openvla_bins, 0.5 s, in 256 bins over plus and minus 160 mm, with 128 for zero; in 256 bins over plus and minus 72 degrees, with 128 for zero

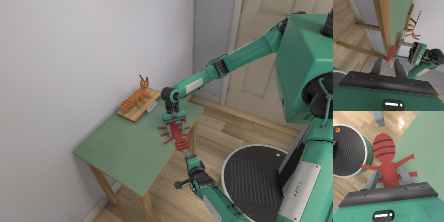R 53 109 1083, 16 89 42, -96 24 -15, 61. L 92 210 984, -26 -39 89, -17 -88 -43, 35. Camera 1543, -7 -71 -70

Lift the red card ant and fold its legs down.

117 84 84 124 162 168 119 123 114 152 150 122 131 65
